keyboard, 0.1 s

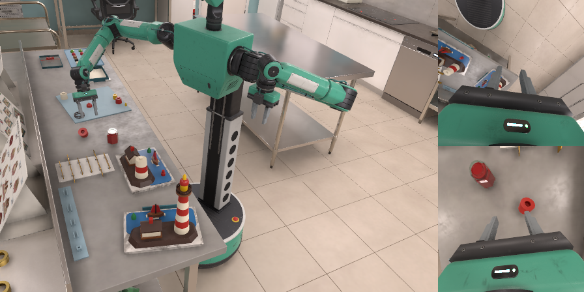R -572 977 1621, 23 91 -35, -83 -1 -56, 60. L 220 674 1198, -1 100 1, 78 2 -63, 40. Base. Camera 1085, 6 56 82, 100 -10 0

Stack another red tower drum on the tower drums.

R> a2 f4 s1 k1 e4 l1
